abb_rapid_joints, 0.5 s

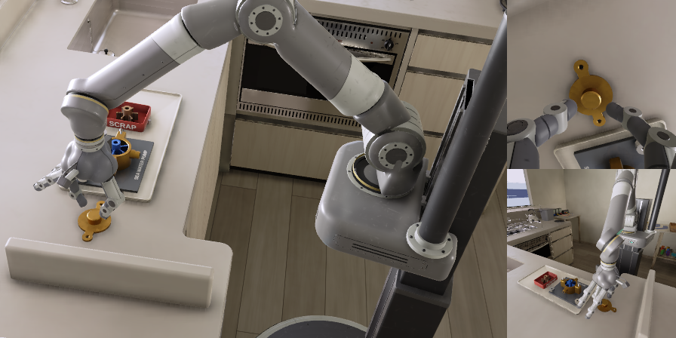R joints -14 44 5 88 -20 56 17, 647 185 55, 0 0 -100, 98 -19 0, 38, tips 0 -32 176, 30 125 157, 0 30 178, -30 124 157. Torso joints 846. Camera 109 1155 1150, 15 -74 -66, -95 -29 11
MoveAbsJ [-14.0,43.7,5.1,88.2,-19.7,56.4,16.6], vmax, fine, tool0;
g_MoveTo 38.2;
Set_thumb [0.0,-31.6,175.9];
Set_index [30.3,124.9,156.8];
Set_middle [0.0,29.9,177.7];
Set_ring [-30.3,124.4,156.9];
Set_torso [845.5];

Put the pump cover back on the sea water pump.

MoveAbsJ [-13.9,45.9,5.2,88.2,-19.3,53.9,16.7], vmax, fine, tool0;
g_MoveTo 38.7;
Set_thumb [0.0,-32.0,176.0];
Set_index [30.3,124.8,156.9];
Set_middle [0.0,30.4,177.8];
Set_ring [-30.3,123.9,157.6];
